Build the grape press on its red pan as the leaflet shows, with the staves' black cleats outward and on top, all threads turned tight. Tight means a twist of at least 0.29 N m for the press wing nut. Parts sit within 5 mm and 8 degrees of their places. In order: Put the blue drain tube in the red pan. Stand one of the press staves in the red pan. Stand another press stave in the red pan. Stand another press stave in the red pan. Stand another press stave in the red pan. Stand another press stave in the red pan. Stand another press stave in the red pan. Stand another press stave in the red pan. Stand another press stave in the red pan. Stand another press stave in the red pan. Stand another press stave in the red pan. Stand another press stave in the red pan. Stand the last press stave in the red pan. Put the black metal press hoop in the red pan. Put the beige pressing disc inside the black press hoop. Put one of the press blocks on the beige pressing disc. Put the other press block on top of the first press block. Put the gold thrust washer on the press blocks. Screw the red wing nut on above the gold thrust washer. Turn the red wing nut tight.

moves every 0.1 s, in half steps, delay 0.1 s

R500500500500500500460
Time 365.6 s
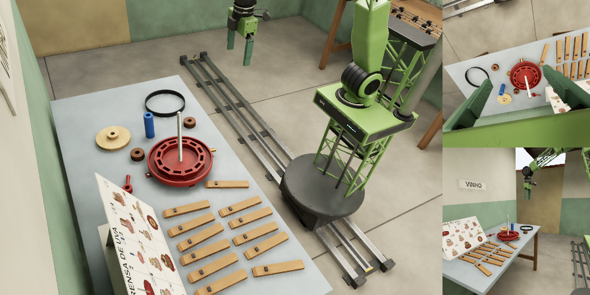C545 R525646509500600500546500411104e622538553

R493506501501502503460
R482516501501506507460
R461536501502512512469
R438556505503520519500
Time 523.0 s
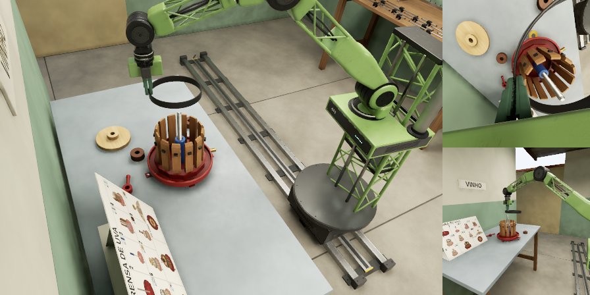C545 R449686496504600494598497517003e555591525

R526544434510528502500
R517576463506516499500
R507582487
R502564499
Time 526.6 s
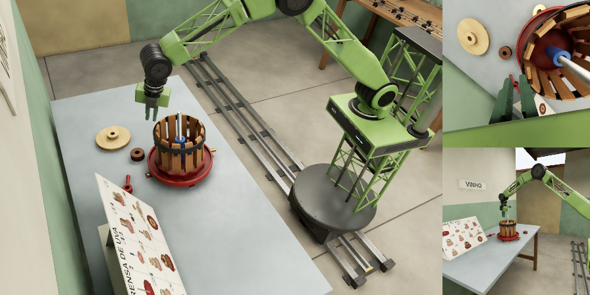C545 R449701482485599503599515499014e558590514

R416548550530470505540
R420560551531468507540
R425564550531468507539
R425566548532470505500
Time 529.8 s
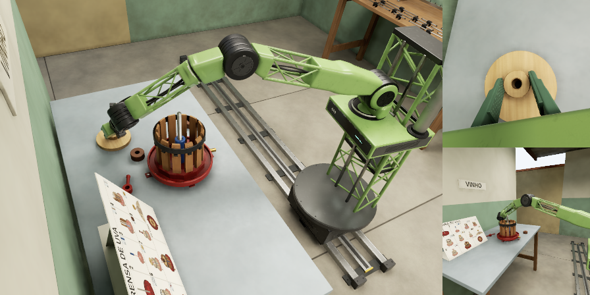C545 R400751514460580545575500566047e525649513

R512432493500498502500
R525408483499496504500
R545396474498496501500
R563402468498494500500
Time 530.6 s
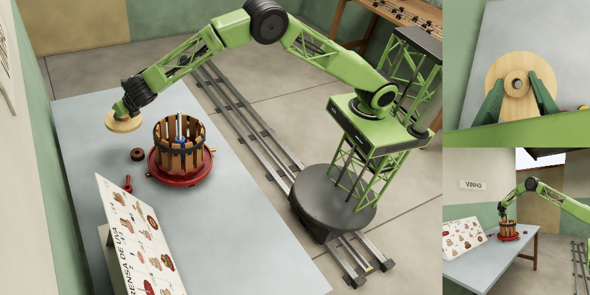C545 R419714504455579541569502572047e543613511

R574408464500492500500
R576410464500492500500
R579412463500490500500
R581416463498490500500
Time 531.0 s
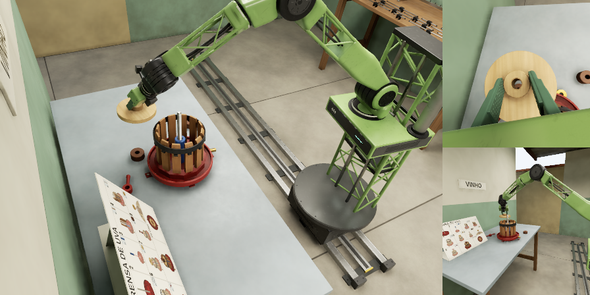C545 R435694497451579538564503577047e559592509

R585422462498492500500
R590428459500492500500
R596442457502492500500
R601458456500492498500
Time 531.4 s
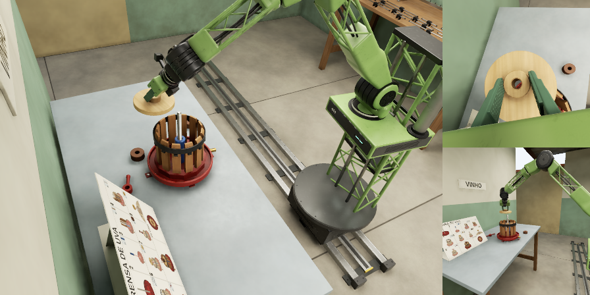C545 R454678488448579534559503581047e577574509

R591484462500492498500
R574508472503494497500
R548522487503498495500
R524522495501500494500
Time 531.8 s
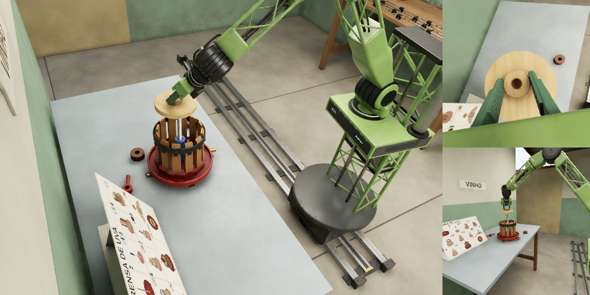C545 R472676481448579532554501584047e591564507

R506516501
hold
hold
hold
R500504500502500500500
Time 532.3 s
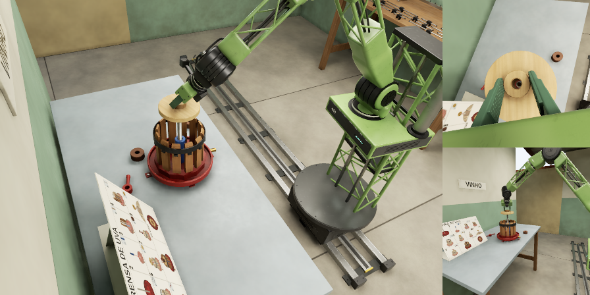C545 R474679481450580533555500584047e591564506

R498510500
R499514498
R500514500
R500516500
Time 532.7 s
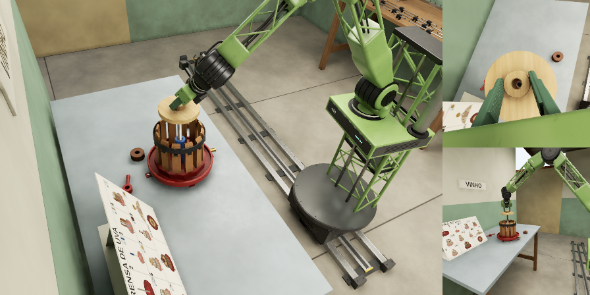C545 R474681481450580533555499584047e590565505

R500520500
R500528500
R500534500
R498546500
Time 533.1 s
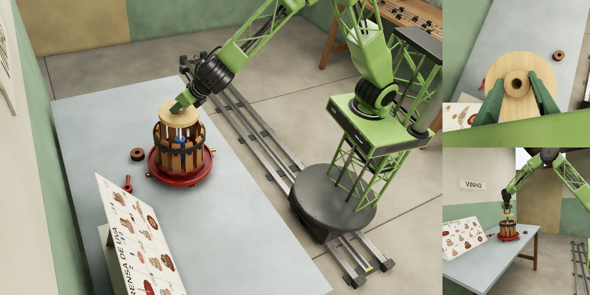C545 R474686481450580533555499584047e588567504

R500556500
R502562500
R502566500
R500564500
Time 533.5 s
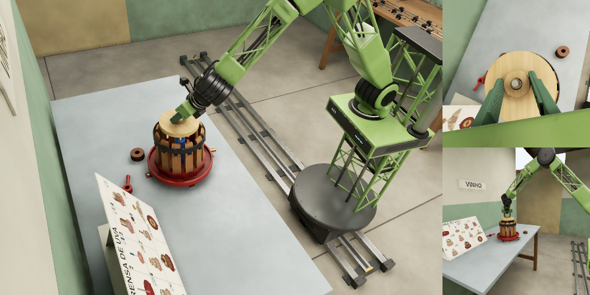C545 R474698481449580533555499584047e583572502

R500558500
R500550500
R500538500
R500522500
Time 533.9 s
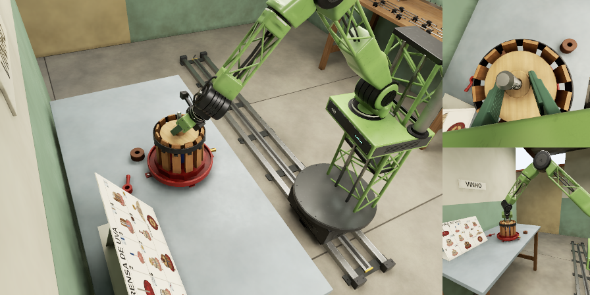C545 R474711481449580533555499584047e577578499

hold
hold
hold
R500500500500500500513
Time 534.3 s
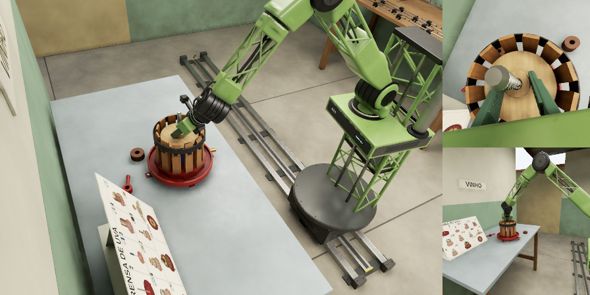C545 R474713481449580533555500584047e576579498

hold
hold
hold
hold
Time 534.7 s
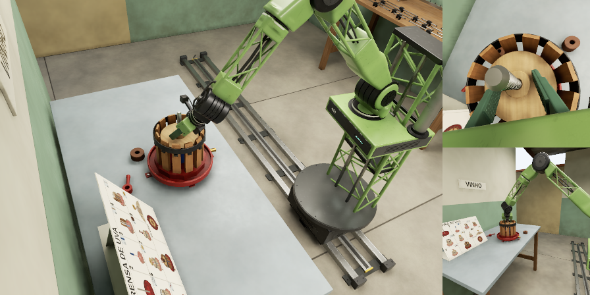C545 R474713481449580533555500584060e576579498

hold
R500498500
R502496499
R507490496
R514478491
R531460489498500500500
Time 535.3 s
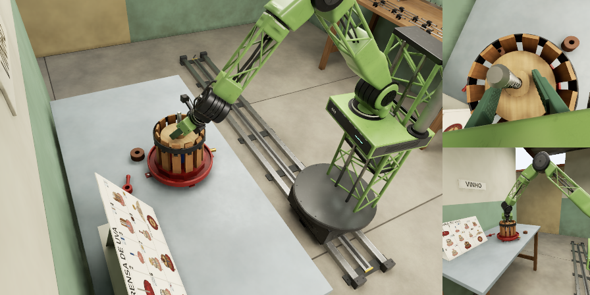C545 R474712481449580533555500584060e577579498

R556442490493498496500
R570442516487502493500
R571458558483508486500
R550482592479514483512
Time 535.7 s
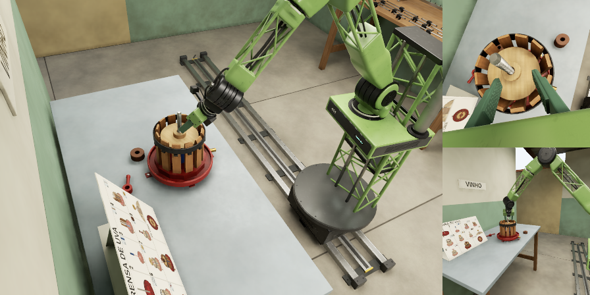C545 R485702481451582529555503584060e588568502

R523498612479518485500
R501514617481522485500
R489532615483522484500
R484548605483522484500
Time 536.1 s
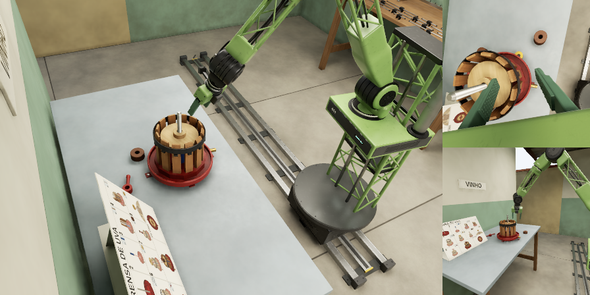C545 R491700503464591522565508575072e590561519

R478564595481522483500
R474578586484520482500
R474588576484518482500
R474594568484518482500
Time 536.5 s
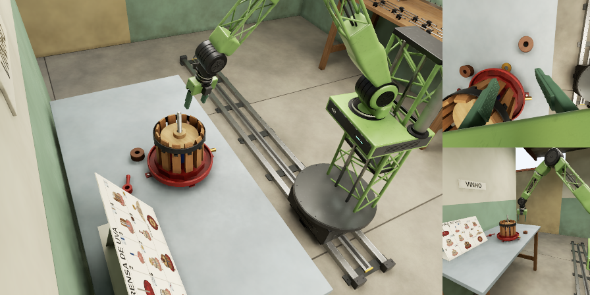C545 R487714524479597514578508563072e577568532

R474594568484518482500
R476590560485516484500
R485584548489512487500
R495566530492508490500
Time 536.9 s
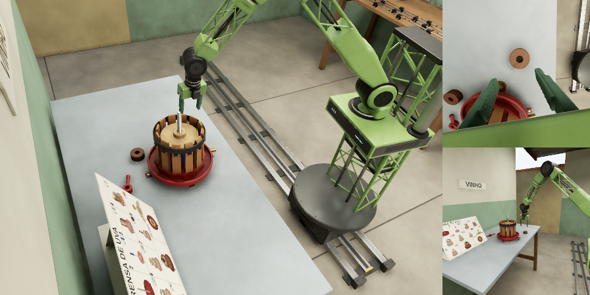C545 R481734539494600504586504551072e559582544

R503546515496504493500
R505524505499500496500
hold
hold
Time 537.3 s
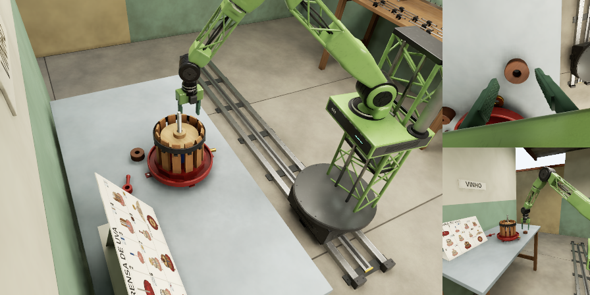C545 R481745543500600500588500548072e552590548

hold
hold
R500516500
R502532500
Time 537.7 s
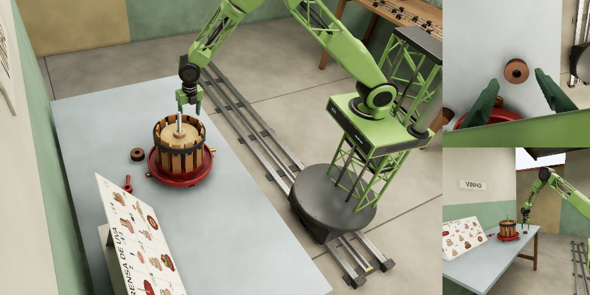C545 R481745543500600500588500548072e552590548

R502538500
R500532500
R500524500
R500518500
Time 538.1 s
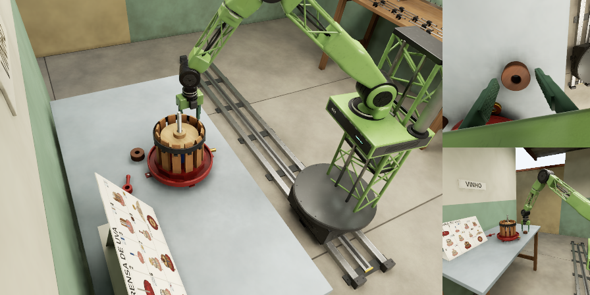C545 R481752543500600500588500548072e548594547

R500508500
R500504500500500500469
R500502500
hold
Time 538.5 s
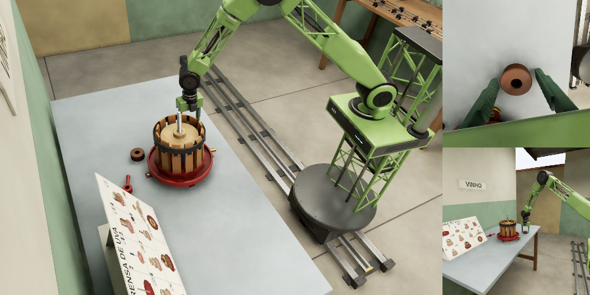C545 R481755543500600500588500548069e547596547

hold
hold
hold
R500498500
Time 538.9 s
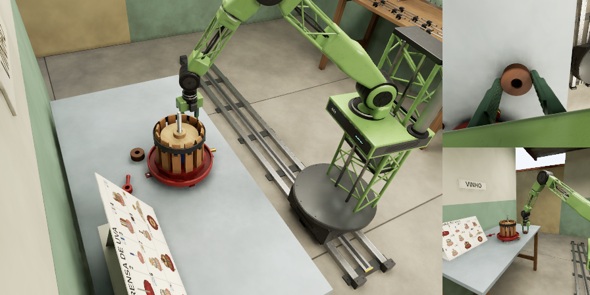C545 R481755543500600500588500548054e547596547

R500484500
R499464498
R493434486500500502500
R486412472501498504500
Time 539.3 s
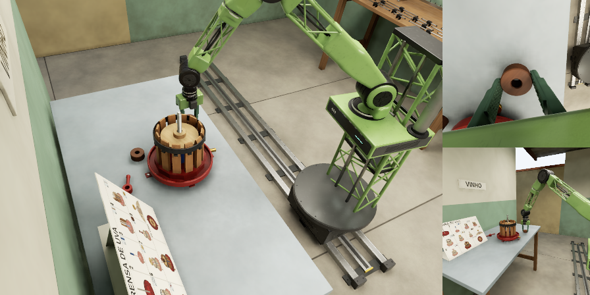C545 R481749543500600500588500548054e549594547

R486400454501494504500
R491400440500492502500
R493402435500492500500
R493400433500492500500
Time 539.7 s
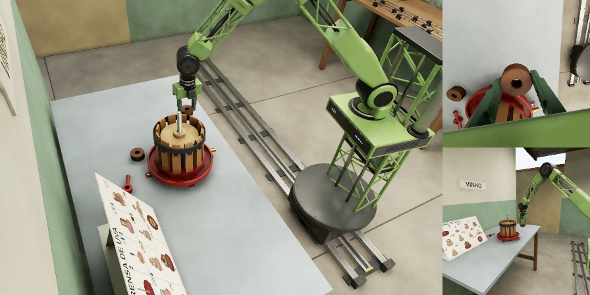C545 R478728532497600500585502552054e559583542

R492402430500492500500
R492404428500492502500
R493408426500492502500
R494408422500492500500
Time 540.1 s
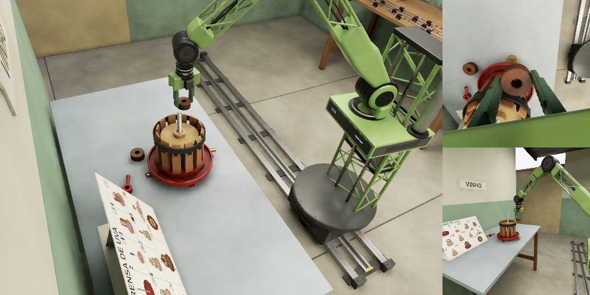C545 R477706516496600500582503557054e569574535

R493414418498490500500
R492418414498490500500
R493426408500492500500
R494438402500492500500
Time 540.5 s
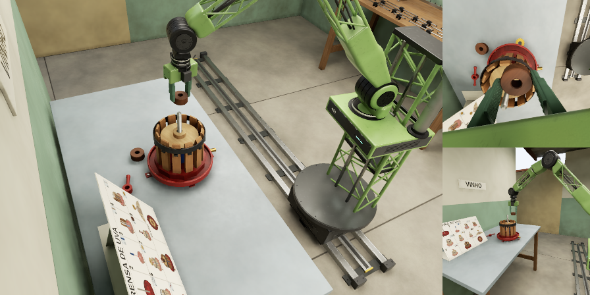C545 R475687498496600500578503563054e575570527

R499462409499492498500
R505486427499494496500
R508508457501496496500
R508516483501498496500
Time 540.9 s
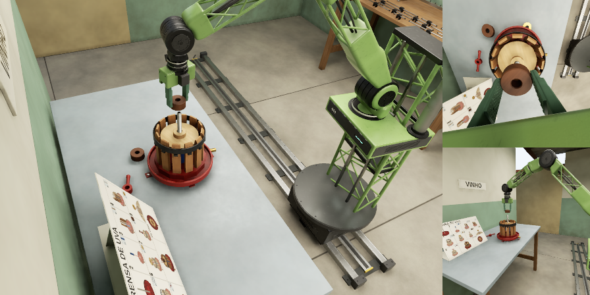C545 R476681480499600500575501567054e577571518

R506512499
hold
hold
hold
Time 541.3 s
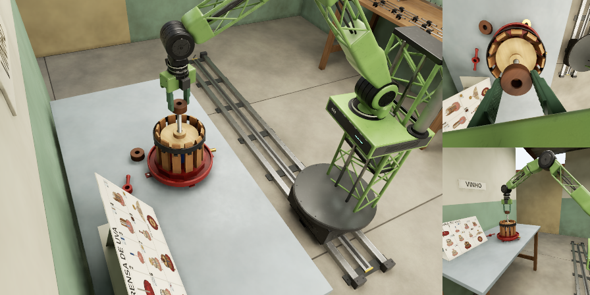C545 R477683480500600500574500567054e576572516

R498506500
R500512498
R500516498
R500516500
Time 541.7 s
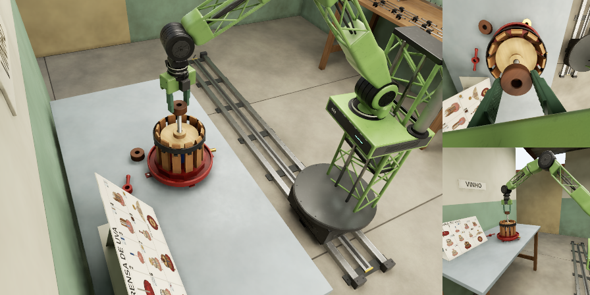C545 R477685479500600500574500567054e575573516

R500518502
R500520500
R500526500
R500534500
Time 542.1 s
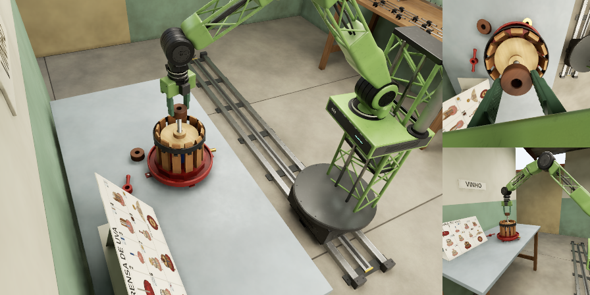C545 R477689479500600500574500567054e574574515

R500544500
R500550500
R500552500
R500552500
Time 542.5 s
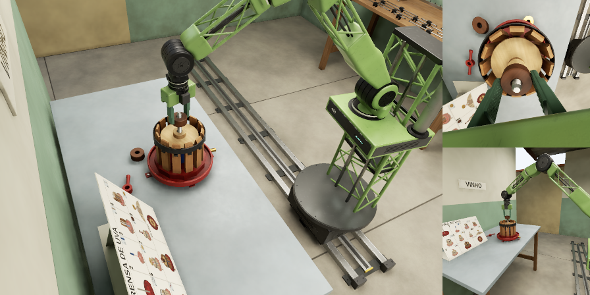C545 R477699479500600500574500567054e571577514

R500546500
R500536500
R500520500
hold
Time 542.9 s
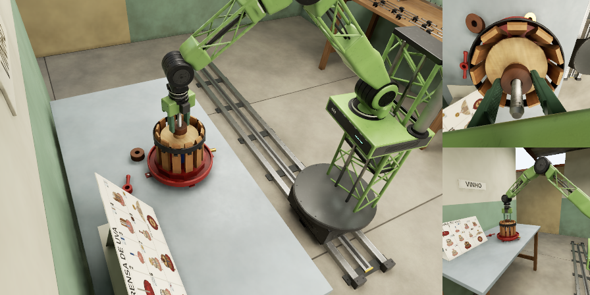C545 R477708479500600500574500567054e568581513

hold
hold
R500504500500500500514
R500502500
hold
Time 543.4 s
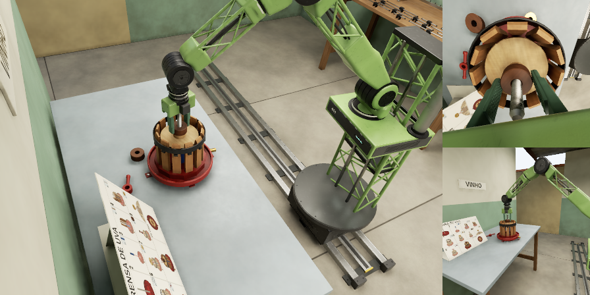C545 R477708479500600500574500567062e567581513

hold
hold
R500498500
R500494500
R500482500
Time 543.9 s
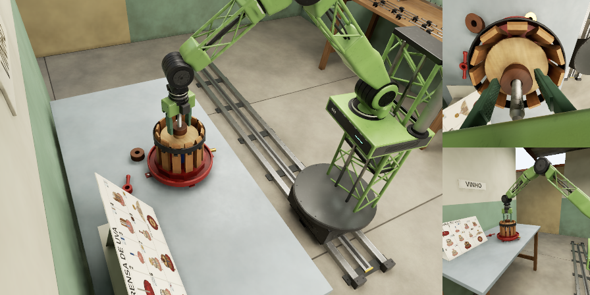C545 R477708479500600500574500567069e567581513

R498468501
R485450513501500502500
R463444524501500504500
R437468543501502502500
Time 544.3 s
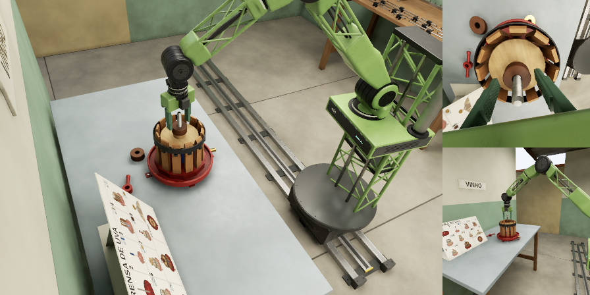C545 R475701480499600500574500567069e569579514

R415504556504502501503
R398530548506502501500
R397536529506504501500
R402556514502506500500
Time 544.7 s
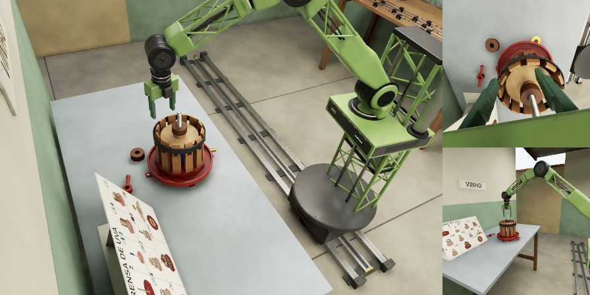C545 R458699490498600503575500566072e560587519

R416580509500508502500
R434596499498510501500
R449604488498512501500
R459610484496512501500
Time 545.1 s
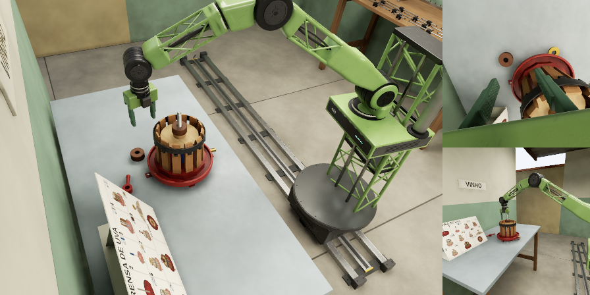C545 R440715492498600503579500561072e544607518

R465606482496512501500
R474594488496510501500
R488578491498506500500
R498552500499504498500
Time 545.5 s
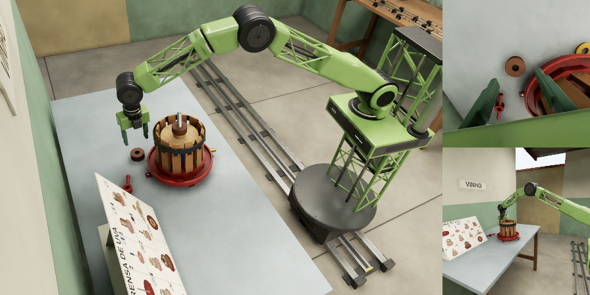C545 R432737489499600501584501554072e534625516

R502532500500502498500
R502514500
hold
hold
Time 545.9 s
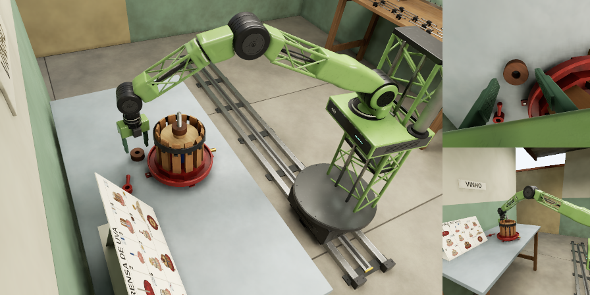C545 R432745489500600501585500553072e532630515

hold
R500514500
R500530500499500498500
R500538498
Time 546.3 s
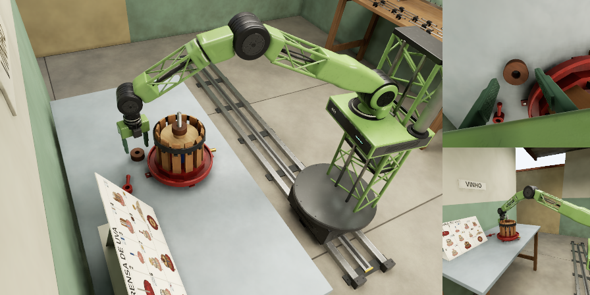C545 R432746489500600501585500553072e532630515

R500532500
R500522498
R498518500
R500510500
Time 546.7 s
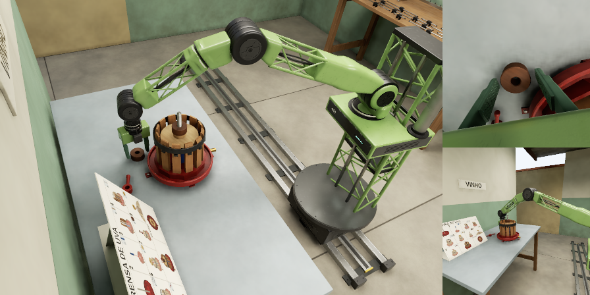C545 R432753488501600500585499553072e530635515

R500504500500500502469
hold
hold
hold
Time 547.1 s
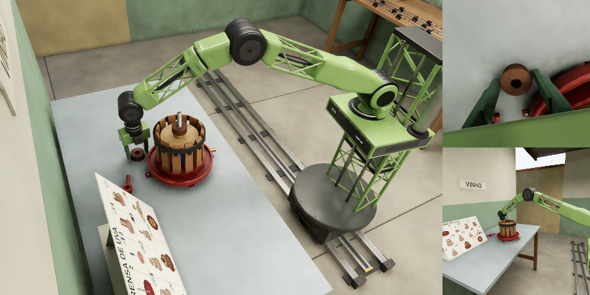C545 R432755488500600500585500553060e530635515

hold
hold
R500498500
R500482500
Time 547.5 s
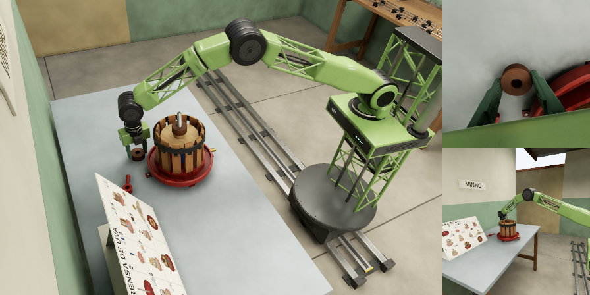C545 R432755488500600500585500553054e530635515

R500460500
R500426498500500502500
R501398496499500506500
R510380494499502506500
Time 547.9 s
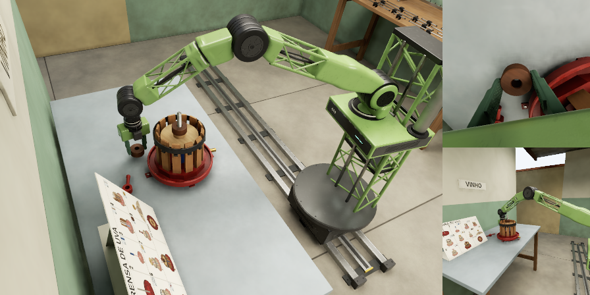C545 R432746488499600500585501553054e532630515

R520378494499502504500
R527378492501502502500
R533378491501502502500
R546384488500504502500
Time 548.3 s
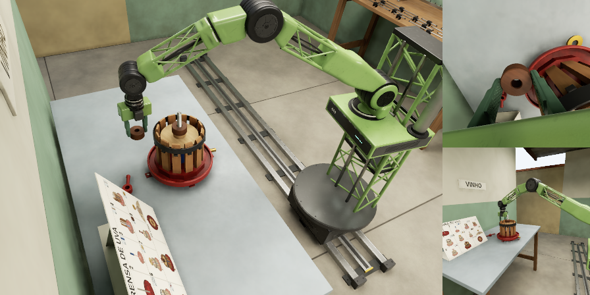C545 R436720487495600499585504552054e541612516

R559392487
R574398484498504500500
R582408482499504498500
R592416483500504498500
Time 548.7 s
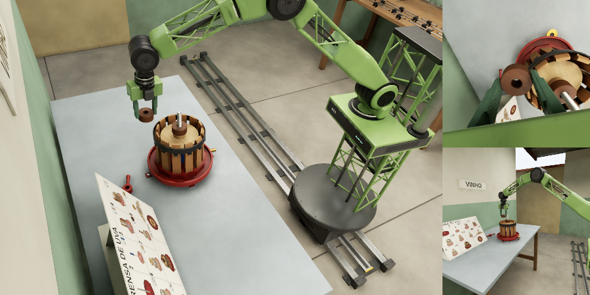C545 R448696484494600499587506549054e556592517

R597428482501504496500
R594452483499504494500
R582480491500504492500
R554504496502502492500
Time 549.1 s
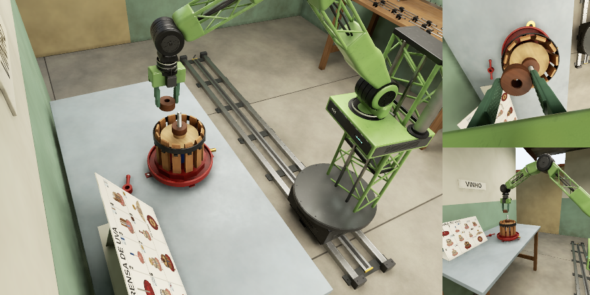C545 R469681480496600499588504547054e573575517

R529516499502500492500
R508516500
hold
hold
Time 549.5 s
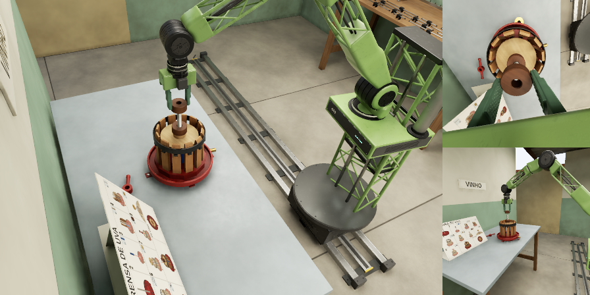C545 R477683480501600500589500546054e576572516

hold
R500506498501500502500
R500512498
R500514498
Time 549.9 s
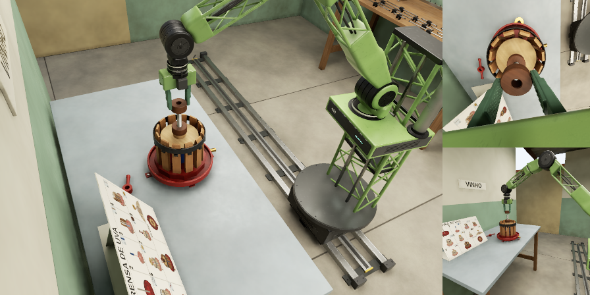C545 R477683480500600500589500546054e576572516

R498516500
R500518500
R500522500
R500526500
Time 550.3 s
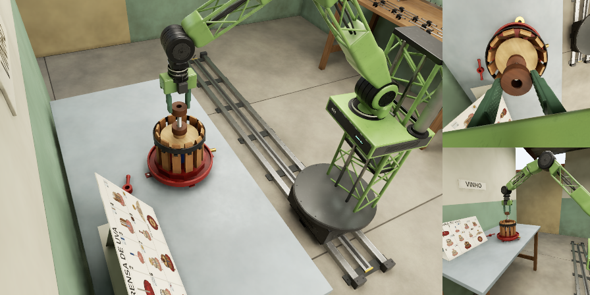C545 R477686479500600500589500546054e575573516

R500532500
R500542500
R500546500
R498542500
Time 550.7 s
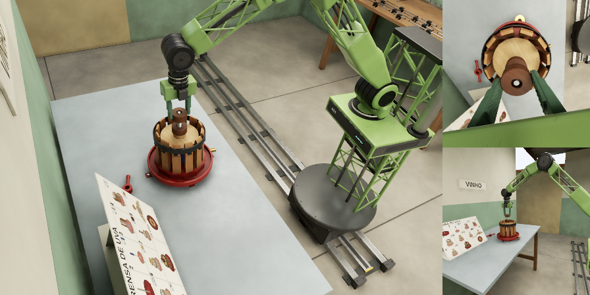C545 R477694479500600500589500546054e572576515

R500536500
R500522500
hold
hold
